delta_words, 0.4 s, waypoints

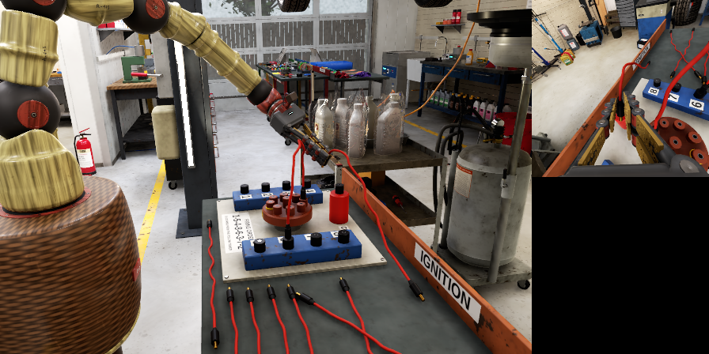R 151 332 1093, 64 58 -50, -72 21 -67, 14. Base. Camera 548, -1 34 94, 100 4 0

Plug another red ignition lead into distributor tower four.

R left 64 down 16 away 15 tipnear 20 ccw 10 tipright 13 close 14 B500500500
